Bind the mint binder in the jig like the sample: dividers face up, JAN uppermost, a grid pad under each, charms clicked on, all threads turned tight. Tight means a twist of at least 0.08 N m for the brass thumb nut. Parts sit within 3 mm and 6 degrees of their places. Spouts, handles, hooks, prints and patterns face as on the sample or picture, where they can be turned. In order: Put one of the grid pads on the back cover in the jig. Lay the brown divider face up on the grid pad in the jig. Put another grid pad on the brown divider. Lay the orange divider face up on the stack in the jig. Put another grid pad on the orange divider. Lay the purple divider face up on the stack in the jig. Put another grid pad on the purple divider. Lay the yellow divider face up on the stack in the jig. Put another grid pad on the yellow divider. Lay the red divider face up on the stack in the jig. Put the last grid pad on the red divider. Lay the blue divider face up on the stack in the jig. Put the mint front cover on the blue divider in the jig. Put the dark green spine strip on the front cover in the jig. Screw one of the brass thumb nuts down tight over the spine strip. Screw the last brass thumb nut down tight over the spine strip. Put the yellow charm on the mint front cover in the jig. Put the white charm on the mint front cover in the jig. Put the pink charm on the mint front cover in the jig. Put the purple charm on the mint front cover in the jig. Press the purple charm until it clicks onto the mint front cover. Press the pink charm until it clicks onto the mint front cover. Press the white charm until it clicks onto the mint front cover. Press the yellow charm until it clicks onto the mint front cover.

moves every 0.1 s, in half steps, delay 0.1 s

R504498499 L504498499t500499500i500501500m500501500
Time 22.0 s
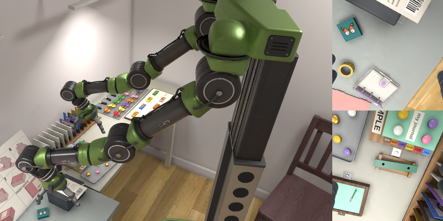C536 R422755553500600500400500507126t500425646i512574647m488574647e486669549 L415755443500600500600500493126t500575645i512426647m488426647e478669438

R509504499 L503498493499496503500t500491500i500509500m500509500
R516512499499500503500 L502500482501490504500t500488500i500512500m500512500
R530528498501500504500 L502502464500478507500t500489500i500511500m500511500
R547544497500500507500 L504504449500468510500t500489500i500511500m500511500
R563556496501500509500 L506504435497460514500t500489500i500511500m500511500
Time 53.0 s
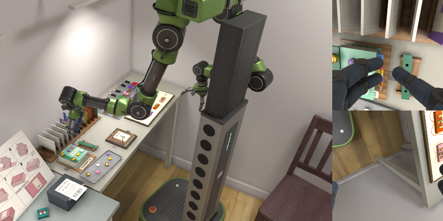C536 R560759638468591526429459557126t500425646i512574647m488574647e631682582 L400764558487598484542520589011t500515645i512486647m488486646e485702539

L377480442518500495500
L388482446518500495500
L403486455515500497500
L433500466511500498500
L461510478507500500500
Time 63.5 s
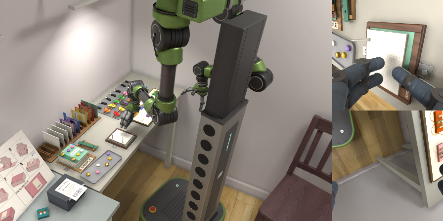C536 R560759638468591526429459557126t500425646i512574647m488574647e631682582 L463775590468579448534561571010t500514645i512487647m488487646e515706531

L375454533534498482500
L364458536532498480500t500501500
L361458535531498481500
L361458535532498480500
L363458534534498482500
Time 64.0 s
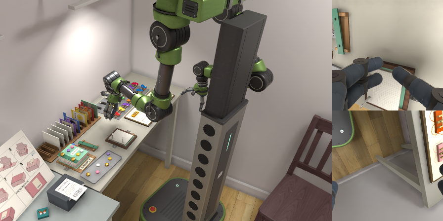C536 R560759638468591526429459557126t500425646i512574647m488574647e631682582 L440765597482593469541536584012t500515645i512486647m488486646e506706541

L366460534532500483500
L378472531529500485500
L396486526524500486500
L429508517518498490500
L461522510
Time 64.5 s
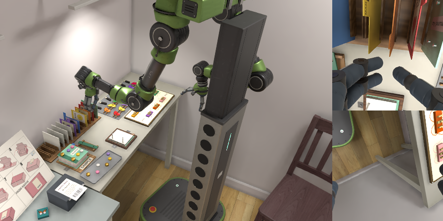C536 R560759638468591526429459557126t500425646i512574647m488574647e631682582 L414759605495599489543512589012t500515645i512485647m488486646e484700552

L485522503
L497512499503500501500
hold
hold
hold
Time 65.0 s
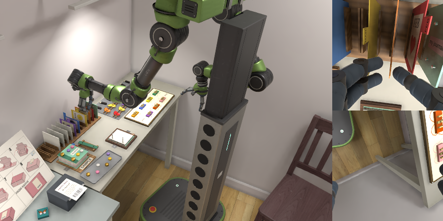C536 R560759638468591526429459557126t500425646i512574647m488574647e631682582 L409763607497600494543507590012t500515645i512485647m488486646e478698553

hold
hold
hold
L504496499
hold
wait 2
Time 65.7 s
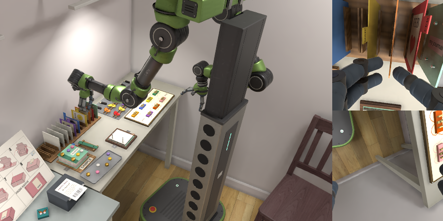C536 R560759638468591526429459557126t500425646i512574647m488574647e631682582 L409762607497600494543507590012t500515645i512485647m488486646e479698553

L502506499496500501500
L502512499492500503500
L503520501
L503522501495500503500
L503516501
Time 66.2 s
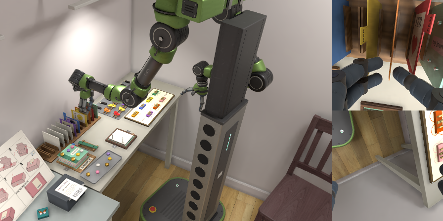C536 R560759638468591526429459557126t500425646i512574647m488574647e631682582 L409765607496600491543510590012t500515645i512485647m488486646e479698554

L502508499
hold
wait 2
L503502501t500495500i500506499m500504500
L503504501
hold
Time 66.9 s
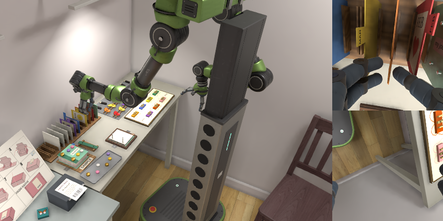C536 R560759638468591526429459557126t500425646i512574647m488574647e631682582 L409767607495599490543511590009t500513645i512488647m488488646e479698554

L503500501t500495500i500505500m500504500
Lt500495500m500504500
L503498501t500495500i500504500m500504500
Lt500500499i500501500m500504500
L502492499t500497498i500503499m500502499
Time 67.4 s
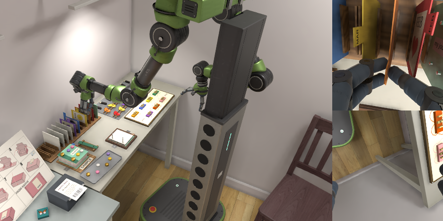C536 R560759638468591526429459557126t500425646i512574647m488574647e631682582 L409767607495599490543511590000t500508646i512493647m488492647e479698554

L502478499t500494497i500505498m500504498
L504460499t500490495i500507496m500505497
L515440497494500502500t500491496i500507497
L532428497487500506500t500491496
L561438494476500511500t500492497m500506498
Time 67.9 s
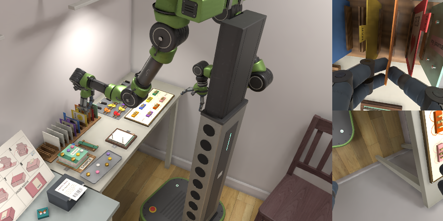C536 R560759638468591526429459557126t500425646i512574647m488574647e631682582 L410760607495599489543513590000t500507645i512493646m488493646e481699554

L588456490467500516500
L605474486461500517500
L609482485458500520500
L607490482456500521500
L603498480455500519500
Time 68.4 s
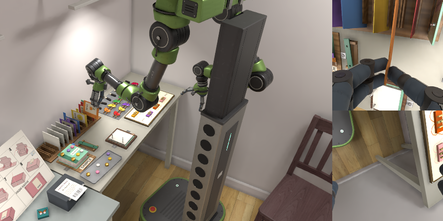C536 R560759638468591526429459557126t500425646i512574647m488574647e631682582 L428753604483592466540538583000t500507645i512493646m488493646e496704551

L595506476455500519500
L588512473455500519500
L582518470456500521500
L578522465456500521500
L574526463456500521500
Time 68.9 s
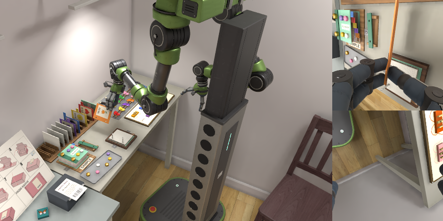C536 R560759638468591526429459557126t500425646i512574647m488574647e631682582 L445754599472576441533565568000t500507645i512493646m488493646e503705549

L572528463456498521500
L572528463456498521500
L572528463456500521500
L570530461458500520500
L569530462458500520500
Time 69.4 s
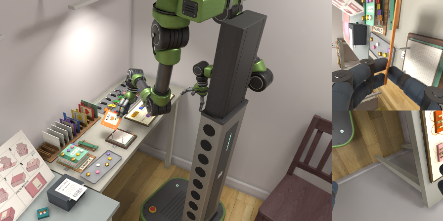C536 R560759638468591526429459557126t500425646i512574647m488574647e631682582 L459759591463549421521587544000t500507645i512493646m488493646e508706547

L561530465462500519500
L553530471467500516500
L538534478478500510500
L524534486486500505500
L512526492
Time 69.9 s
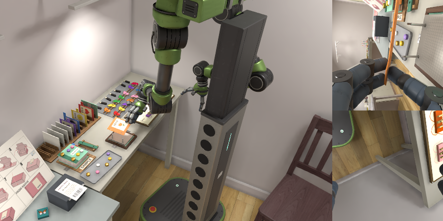C536 R560759638468591526429459557126t500425646i512574647m488574647e631682582 L472765584458521412509598519000t500507645i512493646m488493646e509705551

hold
hold
hold
hold
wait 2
L499502498
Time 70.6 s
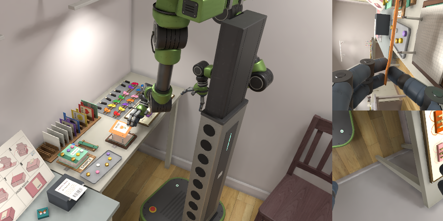C536 R560759638468591526429459557126t500425646i512574647m488574647e631682582 L473768583458519411509598517000t500507645i512493646m488493646e509705552

hold
hold
hold
L500508500499498503500t500493497i500507497m500507497
L500516500499496506500
L500522500
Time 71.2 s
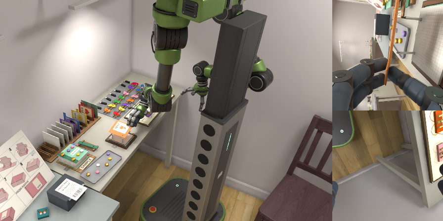C536 R560759638468591526429459557126t500425646i512574647m488574647e631682582 L473768583458519411508598517000t500507645i512493646m488493646e509705553

L499524498
L499528498504500499500
L499534498506500498500
L499536496508500497500
L499534496508500497500
